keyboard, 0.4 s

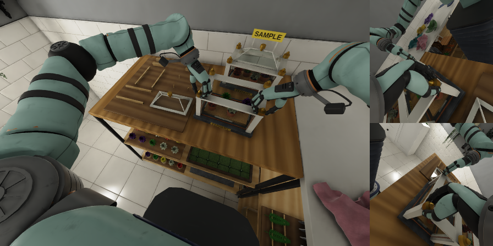R 234 344 265, 1 100 -1, -91 1 42, 18, tips 12 24 104, 18 54 105, 3 55 105. L 35 344 362, 0 100 0, -76 0 65, 17, tips 13 -25 105, 20 -54 105, 6 -55 105. Base. Head 20 47. Camera 493, -5 83 55, 100 6 0

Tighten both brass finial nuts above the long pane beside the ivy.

R> e48 x15 thumb 0 1 1 index -1 -1 0 middle 0 -3 -1 L> x15
